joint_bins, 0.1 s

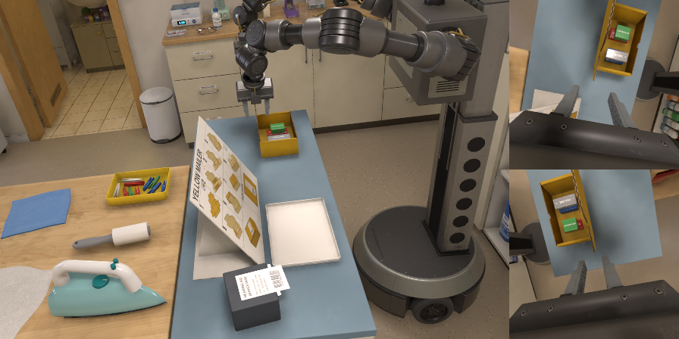R joints 114 18 -122 63 -63 43 -130, 657 -185 221, -1 30 -95, 100 4 1, 30. L joints 116 19 -122 72 -56 40 -117, 643 160 221, 2 -31 -95, -100 -3 -1, 54. Torso joints 709. Base. Camera 600 1461 882, 5 -83 -56, -99 2 -11

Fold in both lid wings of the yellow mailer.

122 122 124 118 129 134 125 69 123 124 126 121 130 130 127 69 128 128 128 128
